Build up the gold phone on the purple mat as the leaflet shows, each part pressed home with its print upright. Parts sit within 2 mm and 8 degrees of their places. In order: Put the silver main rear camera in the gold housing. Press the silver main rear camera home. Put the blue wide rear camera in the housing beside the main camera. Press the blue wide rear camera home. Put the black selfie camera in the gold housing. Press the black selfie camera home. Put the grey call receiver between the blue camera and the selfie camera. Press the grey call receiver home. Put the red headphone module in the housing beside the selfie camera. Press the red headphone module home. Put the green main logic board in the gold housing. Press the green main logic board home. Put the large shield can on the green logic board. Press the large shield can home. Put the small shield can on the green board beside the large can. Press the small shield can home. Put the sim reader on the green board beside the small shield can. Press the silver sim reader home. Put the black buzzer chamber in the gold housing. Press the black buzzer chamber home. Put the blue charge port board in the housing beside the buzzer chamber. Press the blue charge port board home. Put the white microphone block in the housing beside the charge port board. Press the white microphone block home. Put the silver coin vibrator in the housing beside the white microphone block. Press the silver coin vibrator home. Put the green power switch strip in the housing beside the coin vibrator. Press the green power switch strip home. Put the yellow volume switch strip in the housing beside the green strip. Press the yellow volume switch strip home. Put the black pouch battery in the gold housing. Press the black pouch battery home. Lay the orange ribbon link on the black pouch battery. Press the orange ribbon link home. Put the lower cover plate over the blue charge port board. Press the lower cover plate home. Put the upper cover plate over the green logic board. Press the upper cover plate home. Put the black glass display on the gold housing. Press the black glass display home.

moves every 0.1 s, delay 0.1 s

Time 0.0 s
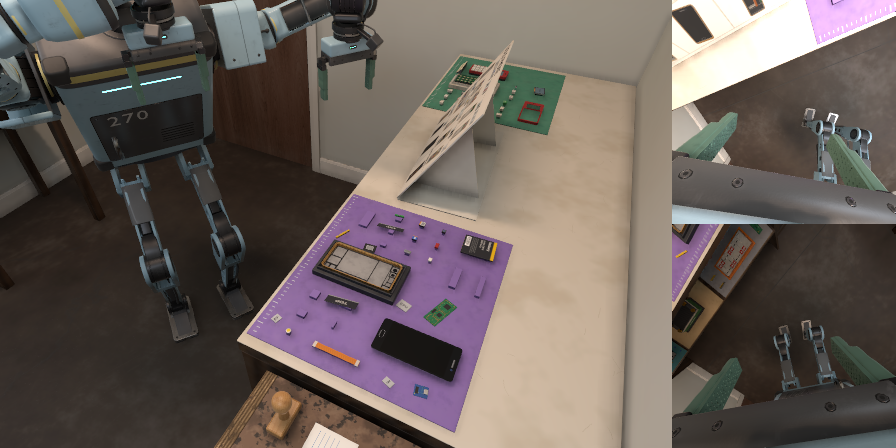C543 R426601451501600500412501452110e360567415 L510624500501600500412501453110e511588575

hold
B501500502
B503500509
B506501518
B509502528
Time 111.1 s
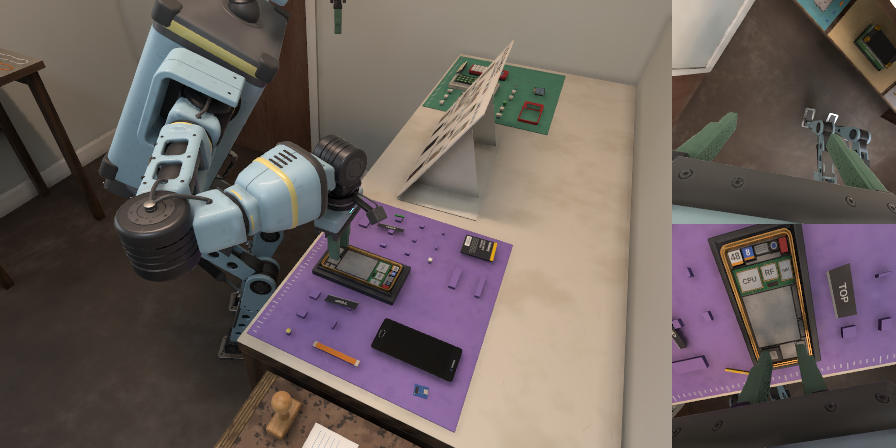C543 R505663407501600501455501411030e443607360 L504624614500600501501501400110e439588650

R493512503
R494511502
R498506500
R500504500
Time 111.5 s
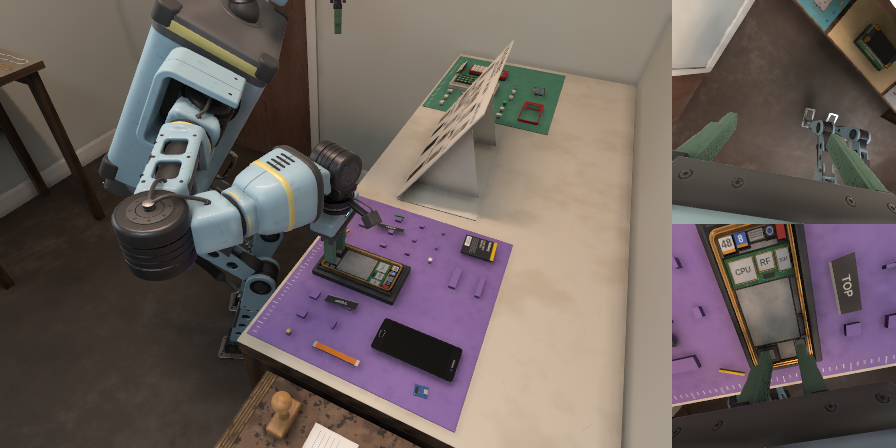C543 R503666408501600501455501411030e442607360 L504624614500600501501501400110e439588650

R500504500
R500503500
hold
hold
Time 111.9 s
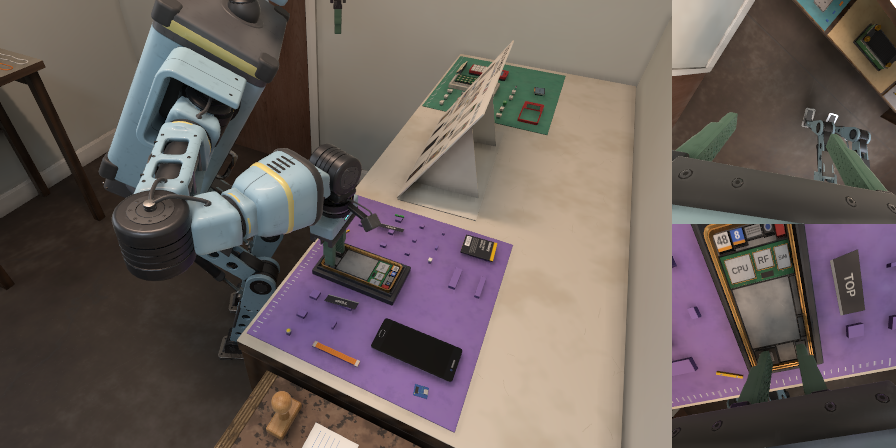C543 R503668408501600501455501411030e442607360 L504624614500600501501501400110e439588650

hold
R501502500
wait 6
R502502500
hold
hold
R502502500
R502504500
R502506500
R501509500
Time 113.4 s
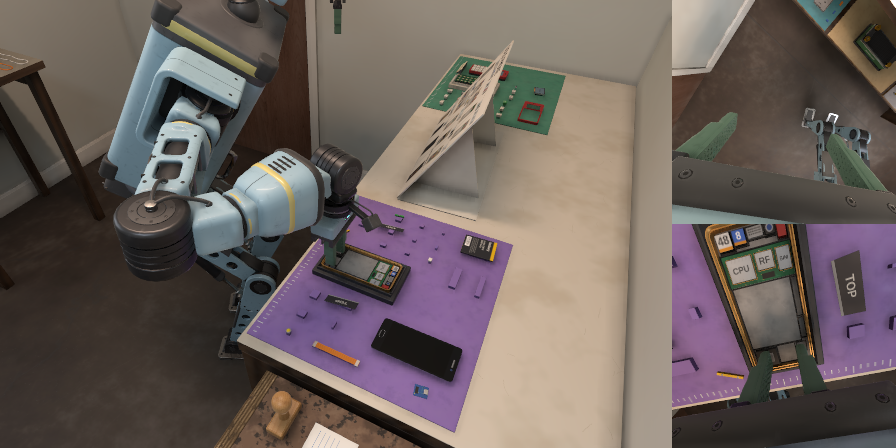C543 R503668408501600501455501411030e442607360 L504624614500600501501501400110e439588650

R501511500
R501512500
hold
hold
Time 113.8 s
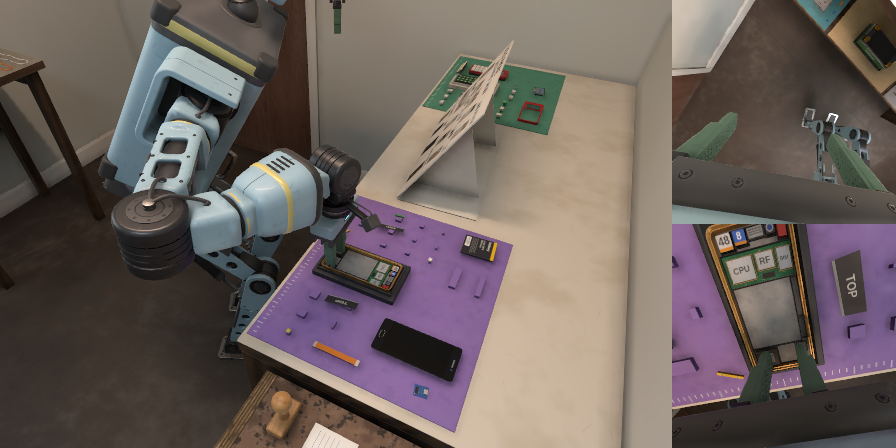C543 R503668408502600502455502411030e442607360 L504624614500600501501501400110e439588650

R501500500
R501490500
R504485499
R505487497
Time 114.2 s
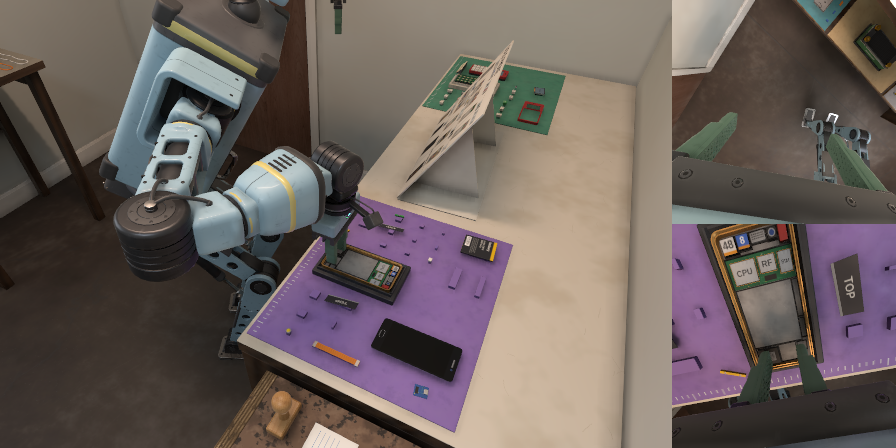C543 R504665408501600501455502411030e442607360 L505624614500600501501501400110e439588650

R503493497
R501498499
hold
hold
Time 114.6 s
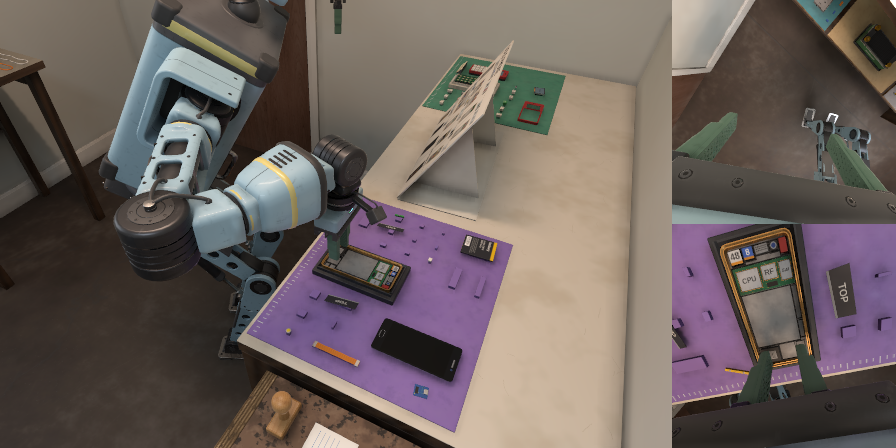C543 R505663407501600501455501411030e443607360 L504624614500600501501501400110e439588650

R507506497
R513512494
R510512496
R503508498
R500505500
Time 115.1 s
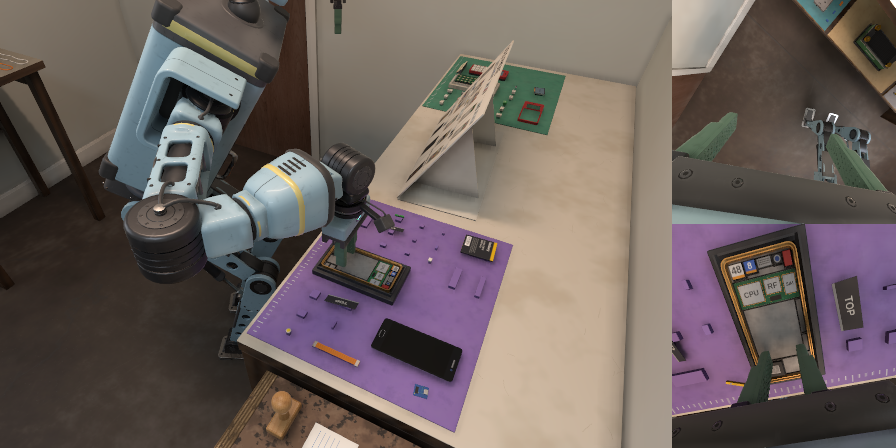C543 R509666406501600501455501411030e445608360 L504624614500600501501501400110e439588650

R500503500
hold
hold
R498500501
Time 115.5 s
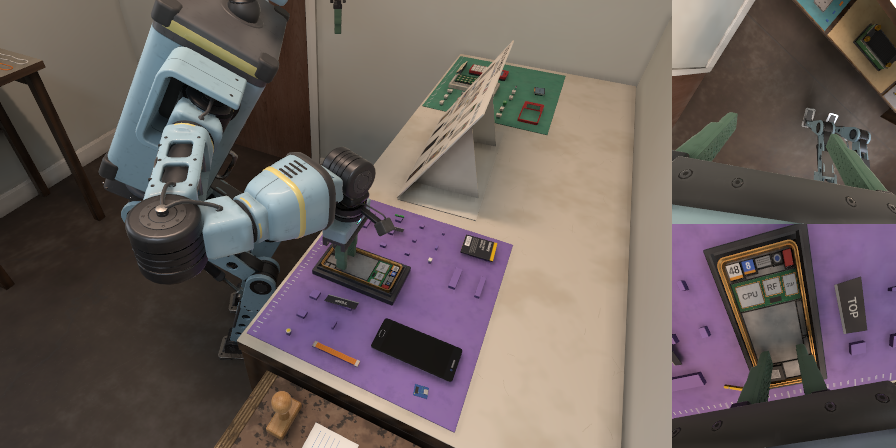C543 R509668405501600501455501411030e445609360 L504624614500600501501501400110e439588650

R497500501
R497500501
R498500501
R498500501
